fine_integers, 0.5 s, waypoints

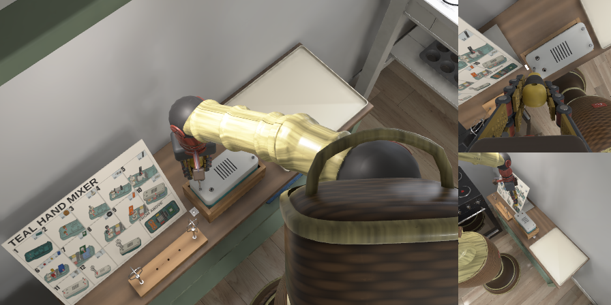R 438 262 303, 4 0 -100, -12 -99 -1, 31. Base. Camera -38 339 1439, 39 -13 -91, -33 -94 -1
43827,26200,30282,-31314,1908,-647,3062,0,0,0

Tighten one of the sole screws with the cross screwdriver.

44014,26438,29995,-24868,19414,-552,2116,-14,-10,0
